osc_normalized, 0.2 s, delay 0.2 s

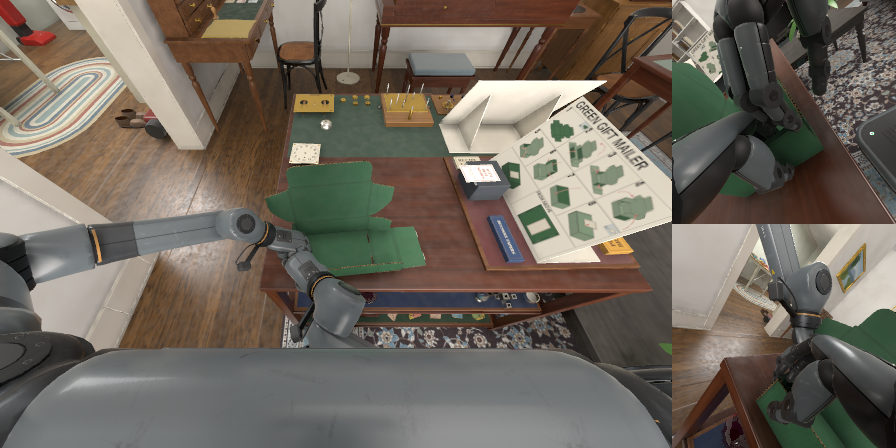R 327 98 886, 22 17 -96, 77 57 27, 40, tips 16 18 123, 26 76 125, 6 73 127, -15 75 121. L 399 116 822, -1 0 -100, -15 99 0, 4, tips 16 -37 122, 24 -56 123, 6 -58 123, -14 -59 120. Base. Head 0 58. Camera 116 0 1467, 53 0 -85, 0 -100 0

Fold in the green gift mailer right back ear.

[0.079, -0.249, 0.102, 0.037, -0.030, 0.059, 0.33, 0.000, 0.009, 0.000, -0.001, -0.003, 0.000, 0.000, 0.001, -0.009, 0.000, -0.016, -0.001, 0.002, 0.002, 0.009, 0.000, 0.000, 0.000, 1.00, 0.000, 0.000, 0.000, 0.000, 0.000, 0.000, 0.000, 0.000, 0.000, 0.000, 0.000, 0.000, 0.000, 0.000, 0.000, 0.000, 0.000]
